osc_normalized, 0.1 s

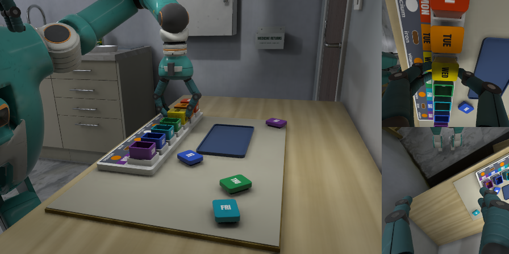R 369 -37 307, 0 0 -100, 0 100 0, 126, tips 0 -75 146, 12 74 147, -12 74 147. L 336 411 69, 1 -1 -100, 90 45 0, 42, tips 0 29 145, 12 -30 145, -12 -30 146. Base. Camera 923 -162 310, -65 69 -33, 73 68 -3

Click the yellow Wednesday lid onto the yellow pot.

[0.000, 0.000, 0.000, 0.000, 0.000, 0.000, -1.00, 0.000, 0.000, 0.000, 0.000, 0.000, 0.000, 0.000, 0.000, 0.000, 0.000, 0.000, 0.029, 0.000, 0.000, 0.000, 0.56, 0.000, 0.069, 0.024, 0.000, -0.055, 0.018, 0.000, -0.062, 0.015, 0.000, 0.000, 0.000]
